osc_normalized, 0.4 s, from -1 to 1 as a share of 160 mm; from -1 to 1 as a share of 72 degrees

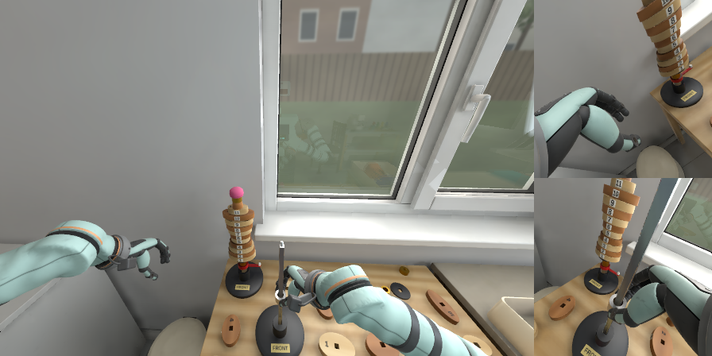R 431 -13 183, -6 45 -89, 99 14 0, 19, tips 12 24 104, 18 55 105, 3 55 105. L 461 300 224, 0 -21 -98, -100 -1 0, 34, tips 13 -16 104, 18 -63 105, 4 -63 105. Base. Head 3 18. Camera 163 6 628, 90 5 -43, 5 -100 -1

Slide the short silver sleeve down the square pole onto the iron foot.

[-0.011, 0.008, -0.462, 0.000, 0.000, 0.000, 0.91, 0.002, 0.018, -0.010, 0.000, -0.012, -0.009, 0.003, -0.013, -0.003, 0.001, -0.002, 0.000, 0.000, 0.000, 0.000, 0.16, 0.000, 0.000, 0.000, 0.000, 0.000, 0.000, 0.000, 0.000, 0.000, 0.000, 0.000, 0.000, 0.000, 0.000]
